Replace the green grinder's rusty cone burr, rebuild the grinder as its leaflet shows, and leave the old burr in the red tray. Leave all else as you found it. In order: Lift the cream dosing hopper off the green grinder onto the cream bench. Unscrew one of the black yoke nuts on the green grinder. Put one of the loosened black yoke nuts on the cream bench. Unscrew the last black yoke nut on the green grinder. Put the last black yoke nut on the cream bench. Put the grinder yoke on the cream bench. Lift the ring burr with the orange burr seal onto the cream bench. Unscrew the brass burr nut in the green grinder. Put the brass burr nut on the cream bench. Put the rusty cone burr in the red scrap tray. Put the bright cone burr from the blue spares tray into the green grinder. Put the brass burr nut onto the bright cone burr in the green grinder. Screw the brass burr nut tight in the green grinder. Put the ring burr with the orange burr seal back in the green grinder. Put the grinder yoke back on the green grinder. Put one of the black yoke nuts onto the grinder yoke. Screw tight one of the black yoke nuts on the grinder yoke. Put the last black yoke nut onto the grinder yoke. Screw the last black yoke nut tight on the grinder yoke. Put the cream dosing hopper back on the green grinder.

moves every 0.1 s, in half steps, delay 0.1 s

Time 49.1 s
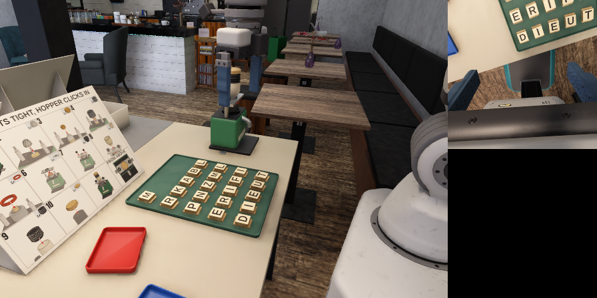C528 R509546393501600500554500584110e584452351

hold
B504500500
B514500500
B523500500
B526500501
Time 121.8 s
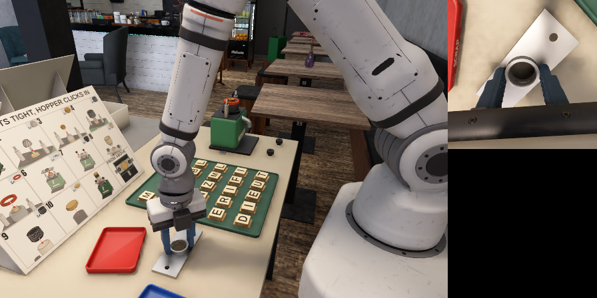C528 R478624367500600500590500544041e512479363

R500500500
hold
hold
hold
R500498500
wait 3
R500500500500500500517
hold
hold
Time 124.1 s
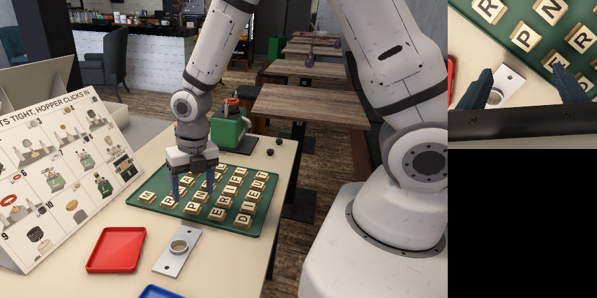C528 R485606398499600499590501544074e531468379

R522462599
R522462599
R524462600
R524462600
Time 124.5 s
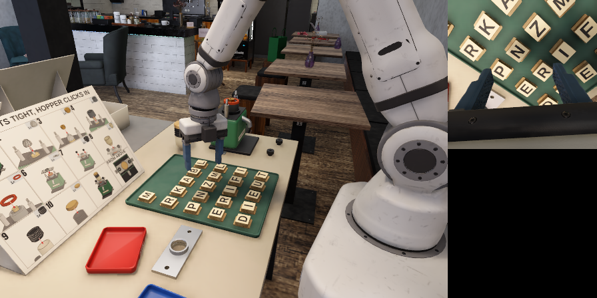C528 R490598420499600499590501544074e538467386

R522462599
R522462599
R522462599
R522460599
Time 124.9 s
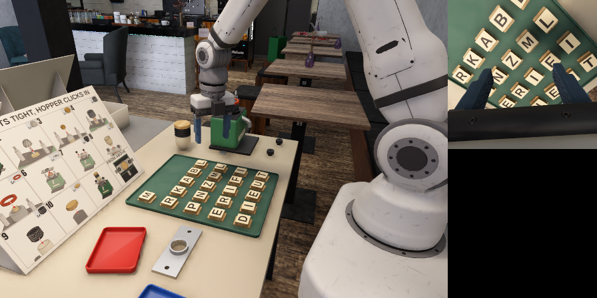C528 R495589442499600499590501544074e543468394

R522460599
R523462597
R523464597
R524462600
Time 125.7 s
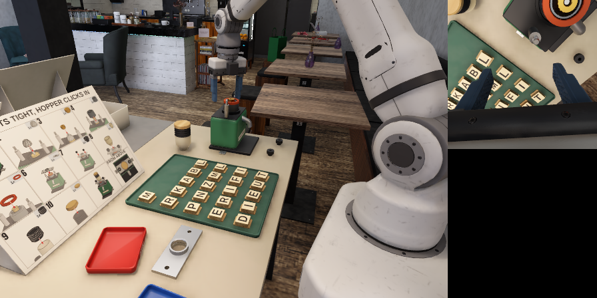C528 R504575486499600499590501544074e547479414

R519522586
R513546561
R509554533503500499500
R503550512
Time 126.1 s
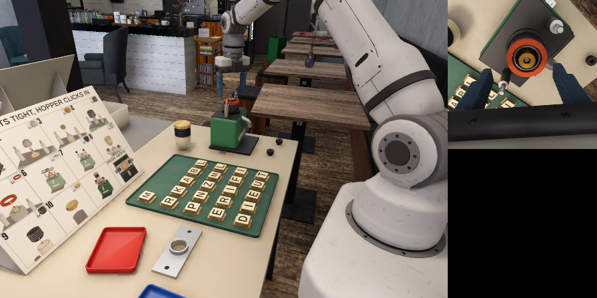C528 R508581502500600499590501544074e546489425

R500540500
R500534500
R500522500
hold
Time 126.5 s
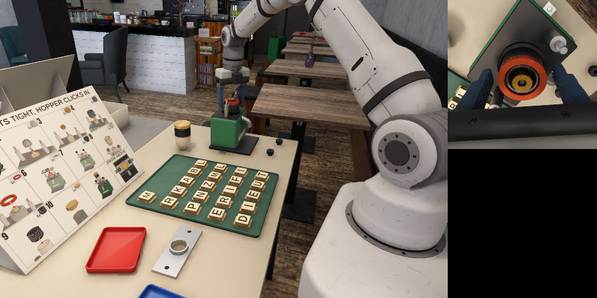C528 R508590503500600500590500544074e545492427

hold
hold
R501500498500500500470
hold
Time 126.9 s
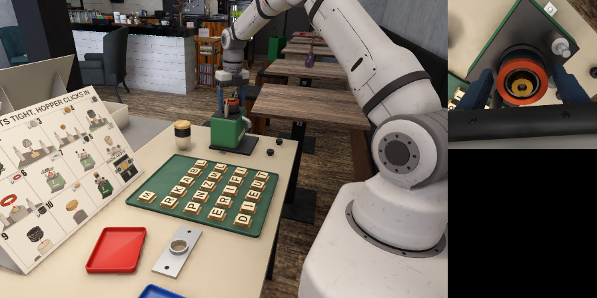C528 R508590503500600500590500544074e545492427

hold
hold
hold
hold
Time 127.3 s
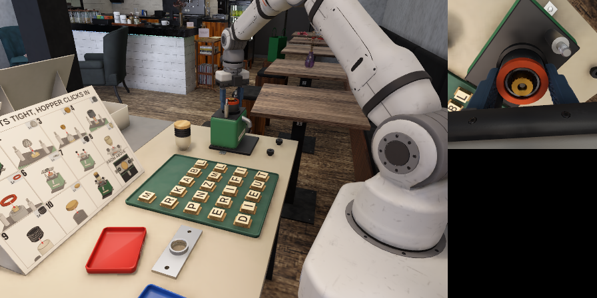C528 R508590503500600500590500544056e545492427

R500498500
R500486500
R500468500
R500450500
R500440500
R504438497
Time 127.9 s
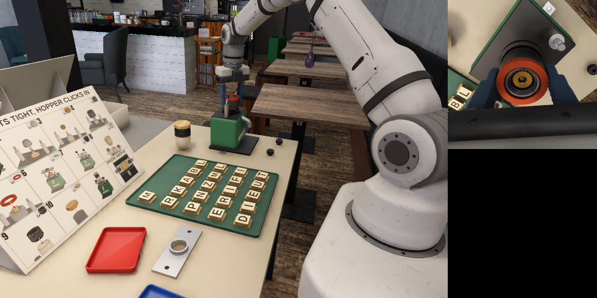C528 R508583503500600500590500544056e546489424

R508438493
R525450470
R547470443
R559504431
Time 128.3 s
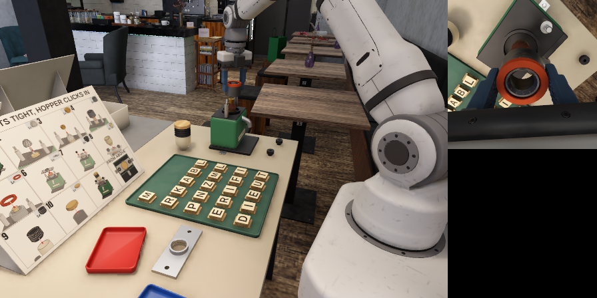C528 R512573499500600500590500544056e550480417

R557538430
R552564436
R550574442
R546578444
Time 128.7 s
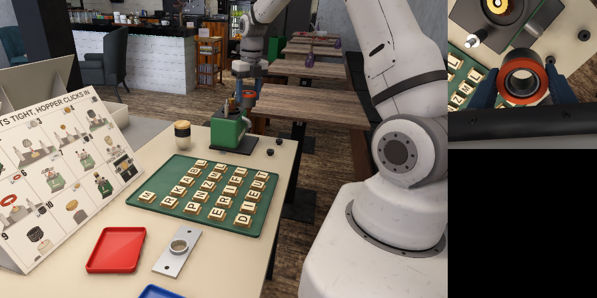C528 R524583484500600501590500544056e556473411

R543580445
R543582447
R544582450
R539582454
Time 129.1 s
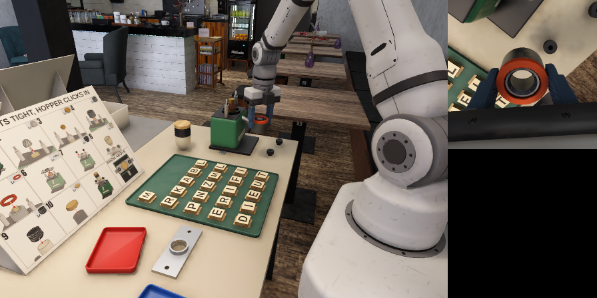C528 R534601472500600500590500544056e557474414

R532580460
R522568473
R510552487
R504536495
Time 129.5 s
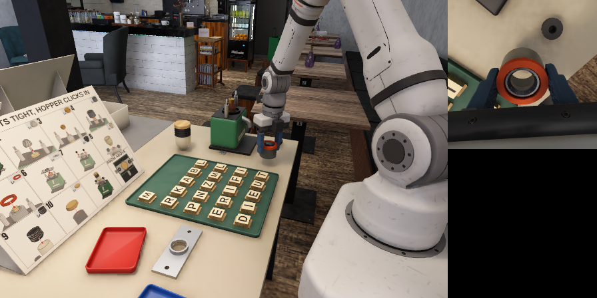C528 R540618465500600500590500544056e556480420

R501526498
R500514500
hold
hold
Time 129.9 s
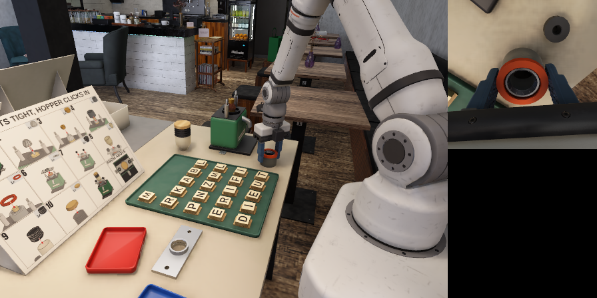C528 R540623465500600500590500544056e555482422

R500498500
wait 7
R500500500500500500518
hold
hold
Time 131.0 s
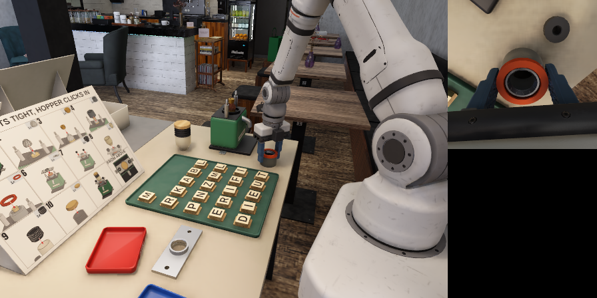C528 R540623465500600500590500544065e555482422

hold
R500498500
R501486498
R500470500
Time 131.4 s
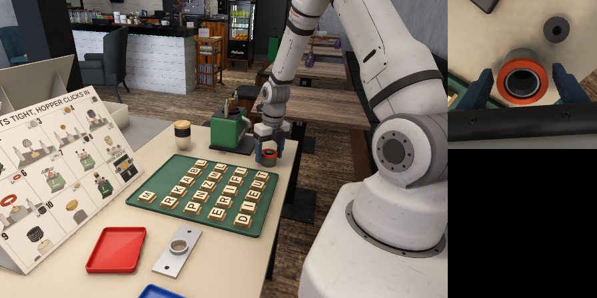C528 R540622465500600500590500544074e556482421

R496448505
R489428515
R476416528
R464412543500500500464
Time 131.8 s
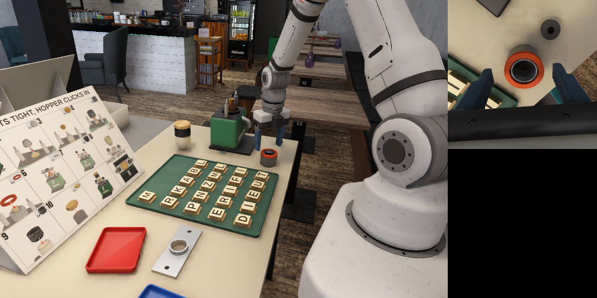C528 R537607468500600500590500544074e557475414

R458414551
R456414552
R456414552
R456416552
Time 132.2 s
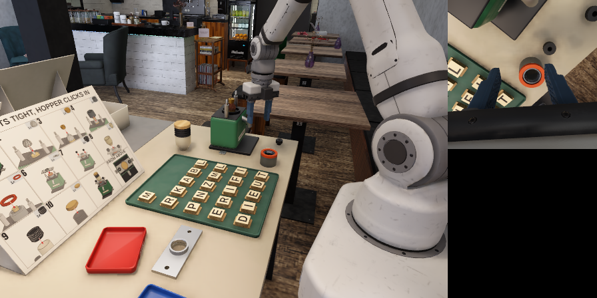C528 R528588480500600500590500544045e556473411

R452426559
R444440567
R438466575
R437494577
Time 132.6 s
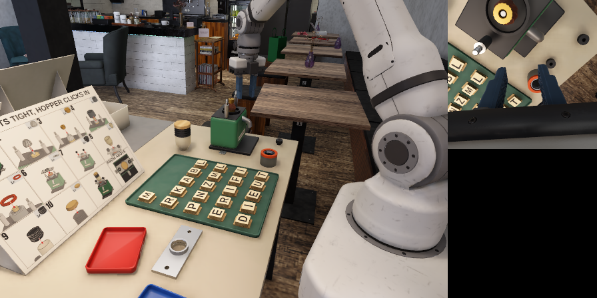C528 R516575494500600500590500544038e551478416

R450524560
R470542537
R488544516
R497538505
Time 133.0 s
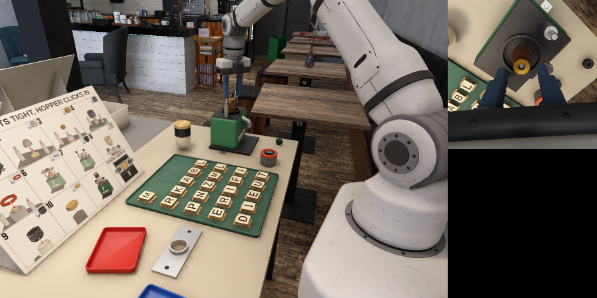C528 R508582503500600500590500544038e546489425

R500522500
hold
hold
hold
R500500500
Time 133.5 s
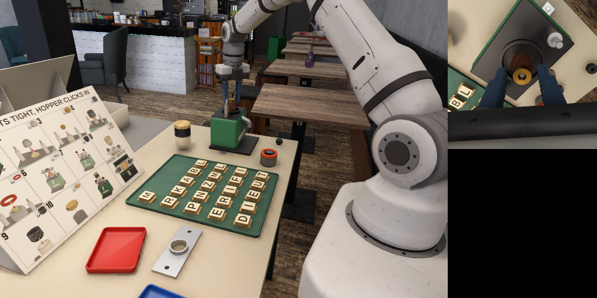C528 R508585503500600500590500544038e545490425

R500500500500500500473
hold
hold
hold
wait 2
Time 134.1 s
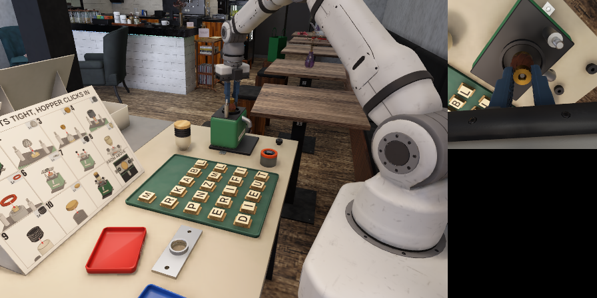C528 R508585503500600500590500544020e545490425

R500500500500480500500
R500500500500436500500
R500500500500402500500
R500500500501392498500
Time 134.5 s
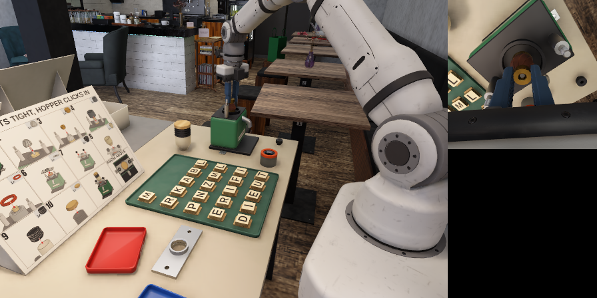C528 R508585503499600500564500577020e545490425

R500500500501390498500
R500500500501390498500
R500500500501390498500
R502500501501388498500
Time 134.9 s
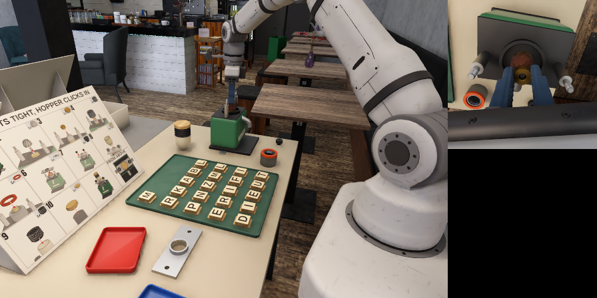C528 R508585503499600500486500599020e545490425

R502500501501388498500
R502500501501390498500
R502500501501390498500
R502500501503390499500
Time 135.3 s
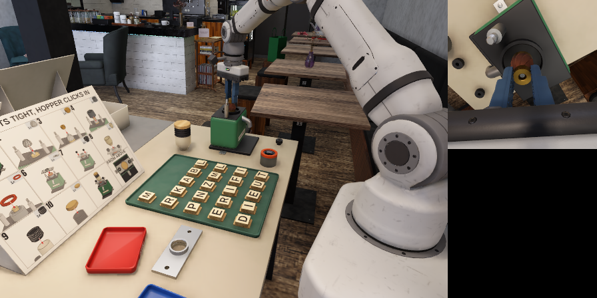C528 R508585503500600499417500556020e545490426

R502498501503390499500
R500498500501390498500
R500498500500410500515
R500500500500454500508
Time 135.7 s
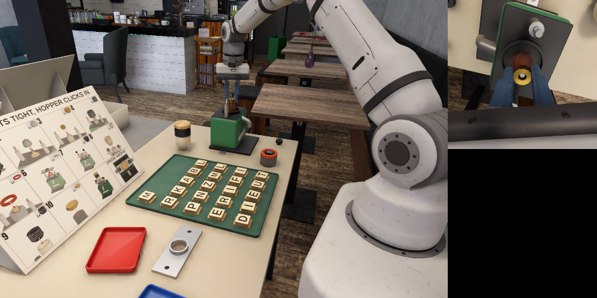C528 R508585503500600500402500482022e545490425

hold
R500500500
hold
hold
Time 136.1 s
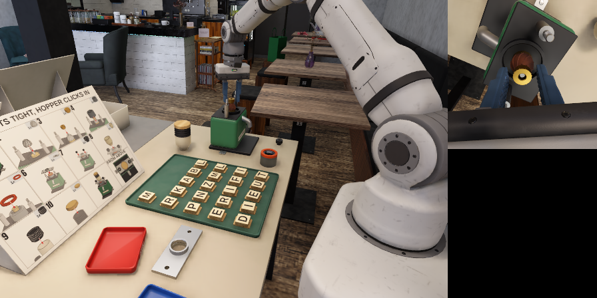C528 R508585503500600500403500477028e545490425

hold
hold
R500498500500522500500
R500498500500568500500
R500500500500602500500
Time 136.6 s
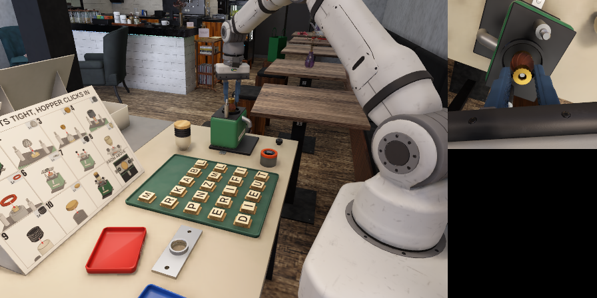C528 R508585503500600500400500500028e545490425

R500500500500612500500
R500500500500614500500
R500500500500616500500
R500500500500616500500
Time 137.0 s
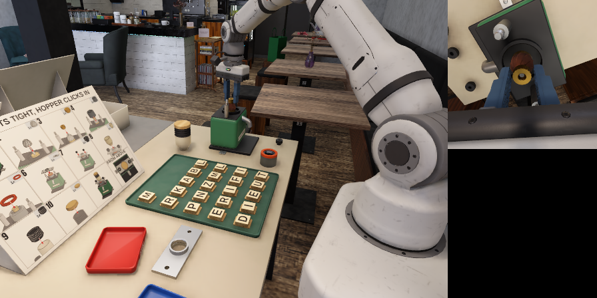C528 R508585503500600500435500576028e545490426

R500498500500616500500
R501498498500616500500
R501500498501614503500
R500500500501614503500
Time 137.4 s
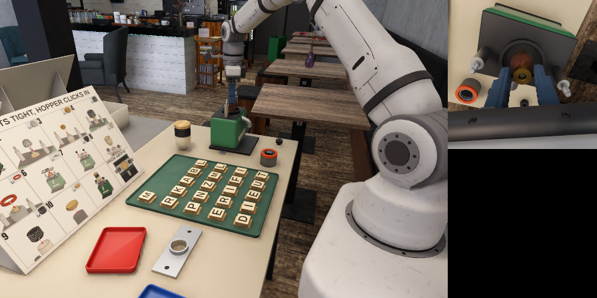C528 R508585503500600500516500599028e545490425

R502500501500616500500
R502500501498616499500
R500500500499616502500
R500500500499616502500
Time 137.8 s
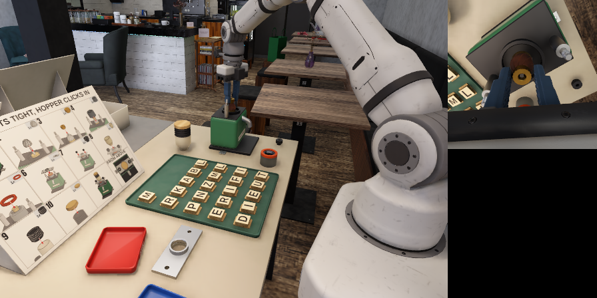C528 R508585503500600500586500550028e545490425

R501498498500614500500
R500500500500614500500
R500500500499616502500
R500500500499616502500
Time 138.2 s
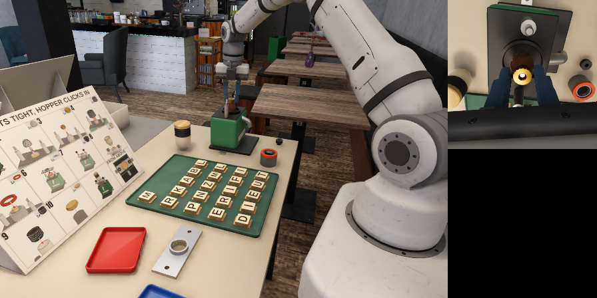C528 R508585503500600500594500466028e545490425

R500498500500616500500
R500498500500616500500
R500500500500614500500
R500500500500614500500
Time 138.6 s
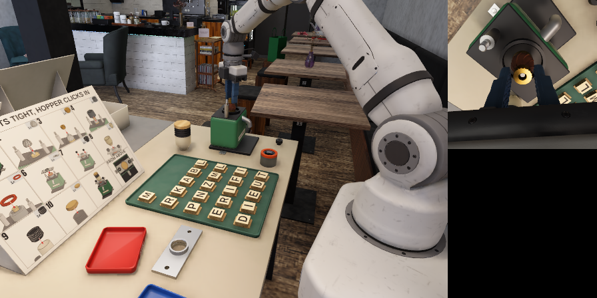C528 R508585503500600500534500406028e545490426

R500500500502616501500
R500498500502616501500
R501498498499616502500
R500500500499594502482
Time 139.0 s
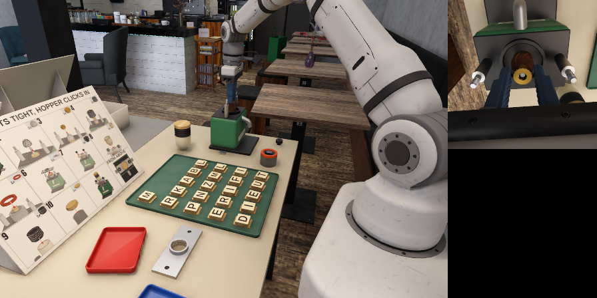C528 R508585503500600500450500414028e545490425

R502500501500548500500
hold
hold
R500500500500476500500
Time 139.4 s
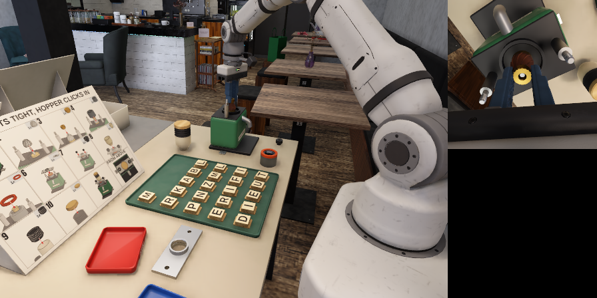C528 R508585503500600500432500426021e545490425

R500500500500432500500
R500500500501398498500
R500500500501386498500
R502500501500384500500
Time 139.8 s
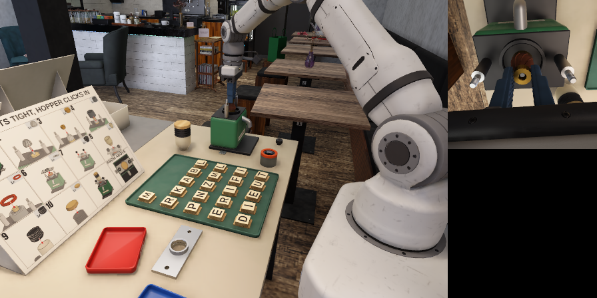C528 R508585503500600500493500400021e545490425

R502500501500384500500
R502500501500384500500
R502500501500384500500
R502498501500386500500
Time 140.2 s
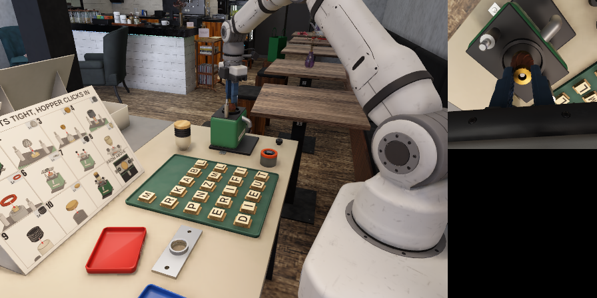C528 R508585503500600500572500431021e545490425

R502498501502386501500
R500498500502384501500
R500498500501384498500
R500498500501384498500
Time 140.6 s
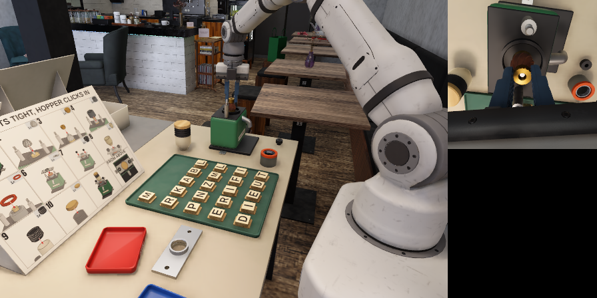C528 R508585503500600500599500510021e545490425

R500498500501384498500
R500498500501384498500
R500498500501386498500
R500498500500386500500
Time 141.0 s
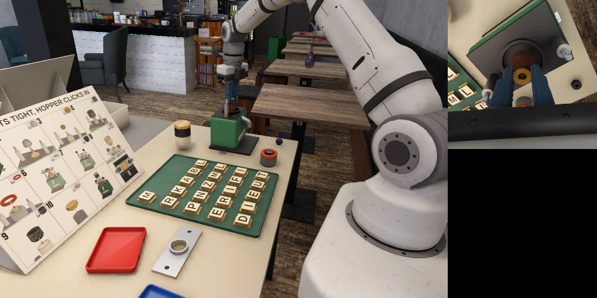C528 R508585503500600500556500583020e545490425

R500498500502384501500
R500498500502384501500
R500498500501384498500
R500498500501384498500
